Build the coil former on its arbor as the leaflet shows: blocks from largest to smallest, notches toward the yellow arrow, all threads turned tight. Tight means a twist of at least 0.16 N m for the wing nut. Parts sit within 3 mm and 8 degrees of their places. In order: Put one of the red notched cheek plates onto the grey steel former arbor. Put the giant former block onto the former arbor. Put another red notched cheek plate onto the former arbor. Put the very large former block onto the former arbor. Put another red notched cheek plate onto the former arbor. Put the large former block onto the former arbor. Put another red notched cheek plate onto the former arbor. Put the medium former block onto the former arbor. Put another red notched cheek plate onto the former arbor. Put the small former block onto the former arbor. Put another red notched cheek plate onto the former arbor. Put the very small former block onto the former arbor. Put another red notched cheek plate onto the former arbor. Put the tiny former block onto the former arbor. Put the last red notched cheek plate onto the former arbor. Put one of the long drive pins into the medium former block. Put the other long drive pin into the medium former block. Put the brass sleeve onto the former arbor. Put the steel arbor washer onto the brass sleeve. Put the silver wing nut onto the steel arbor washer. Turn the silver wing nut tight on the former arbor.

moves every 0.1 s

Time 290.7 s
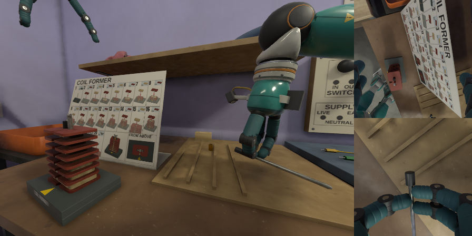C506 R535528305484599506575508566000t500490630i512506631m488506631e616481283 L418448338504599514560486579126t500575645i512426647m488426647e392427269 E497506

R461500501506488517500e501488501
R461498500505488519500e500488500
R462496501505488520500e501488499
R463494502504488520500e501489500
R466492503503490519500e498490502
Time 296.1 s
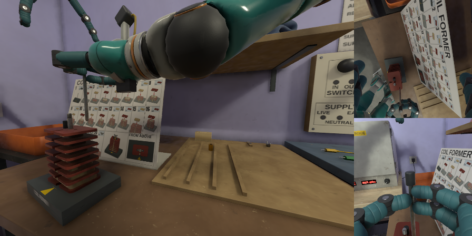C506 R452486310410501544544500590000t500490630i512506631m488506631e564444303 L418448338504599514559486579126t500575645i512426647m488426647e393427269 E497506

R492503497
hold
hold
hold
R500502497
R499503493
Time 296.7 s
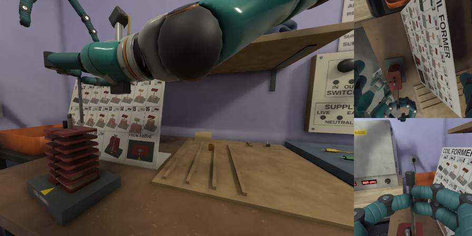C506 R450487308410501544544500590000t500490630i512506631m488506631e561445304 L418448338504599514560486579126t500575645i512426647m488426647e392427269 E497506

R498504493
R497504495500500501500
R498504498
R498504500
R498504501
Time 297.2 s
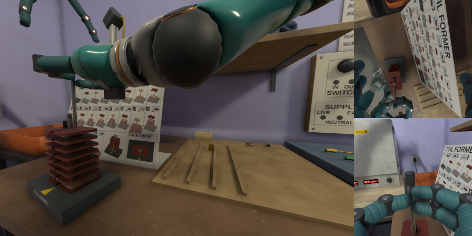C506 R449489306410500544544500590000t500490630i512506631m488506631e558447305 L418448338504599514559486579126t500575645i512426647m488426647e392427269 E497506

R498504501
R500503501
R501503500
hold
hold
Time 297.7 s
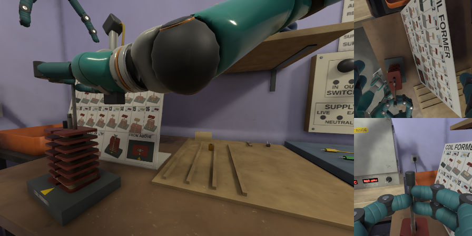C506 R448491307410500544544500590000t500490630i512506631m488506631e558449305 L418448338504599514559486579126t500575645i512426647m488426647e392427269 E497506

hold
R500506500e495501500
R500513500e494508502
R500517500
R500520500
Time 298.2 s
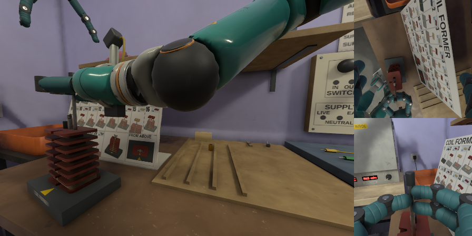C506 R448496306410500543543500590000t500490630i512506631m488506631e556452306 L418448338504599514559486579126t500575645i512426647m488426647e392427269 E497506

R500520500500501500500
R500520500i500497499
R500519500
R500518501m500497499
R500514500i500498499
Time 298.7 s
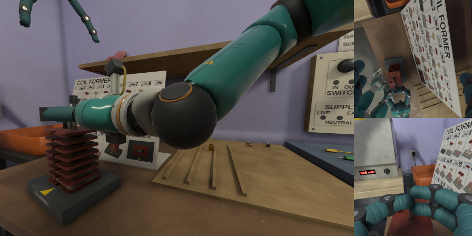C506 R448507307410500544544500590000t500492629i512504630m488504630e554461308 L418448338504599514559486579126t500575645i512426647m488426647e392427269 E497506

R500510500m500499500
R500505500t500501500i500499500
Rt500499500i500501500m500501500
Rt500495500i500507500m500506500
Rt500489500i500513500m500513500
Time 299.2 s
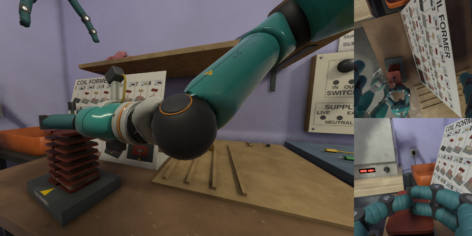C506 R448509306410500544544500590001t500490629i512507630m488507630e554464308 L418448338504599514559486579126t500575645i512426647m488426647e392427269 E497506

Rt500487502i500514501m500514501
hold
Rt500496500
hold
Ri500501500m500501500
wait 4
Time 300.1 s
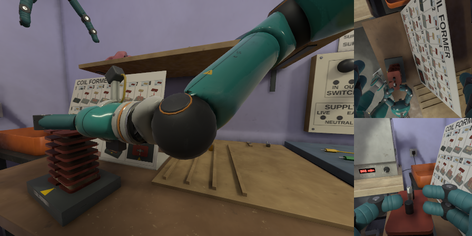C506 R448508306410500544544500590024t500479629i512520631m488520631e554463308 L418448338504599514559486579126t500575645i512426647m488426647e392427269 E497506

R502497499
R505493498
R508487496
R509484495
R508486496
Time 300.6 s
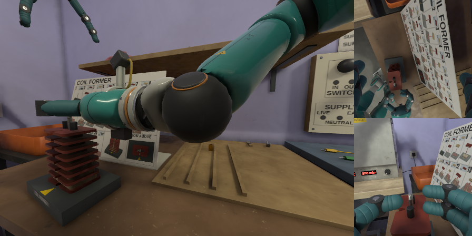C506 R452503305410500544544500590024t500479629i512520631m488520631e557459308 L418448338504599514560486579126t500575645i512426647m488426647e392427269 E497506

R505491497
R502495498
R501498500
hold
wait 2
R499500499500499500500
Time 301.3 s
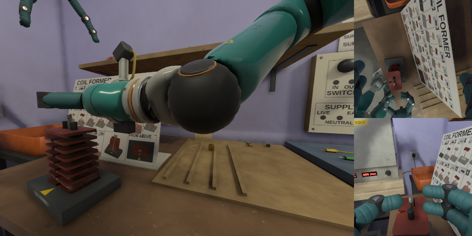C506 R453501304410500544544500590024t500479629i512520631m488520631e559457307 L418448338504599514559486579126t500575645i512426647m488426647e392427269 E497506

R498500497498498501500
R496499495496497502500
R494499492494495502500e500499500
R492499489491493503500e501502500
R490498487489491504500e504503501
